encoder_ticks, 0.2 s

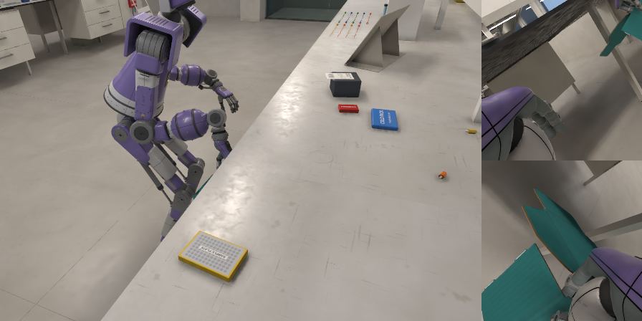R joints 10 10 0 124 -14 -96 16, 297 -286 709, -43 -19 -88, 86 -39 -33, 0, tips 15 40 123, 21 52 125, 3 51 125, -13 52 121. L joints -12 18 34 101 95 -65 -91, 247 333 692, 25 -23 -94, -72 61 -34, 67, tips 16 -6 125, 21 -87 125, 4 -88 126, -12 -88 122. Torso joints 412. Base. Camera 507 -1351 1479, -10 83 -55, 99 10 -2
2160,2159,2049,3456,1889,951,2226,0,15,40,123,21,52,125,3,51,125,-13,52,121,1911,2254,2439,3195,3129,1305,1012,67,16,-6,125,21,-87,125,4,-88,126,-12,-88,122,412,0,0,2048

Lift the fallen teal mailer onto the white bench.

2155,2160,2050,3462,1888,953,2227,0,18,77,103,19,28,112,6,37,115,-12,47,119,1906,2251,2441,3201,3130,1305,1011,66,15,-6,125,21,-88,125,4,-88,126,-12,-88,122,412,-7,-4,2038
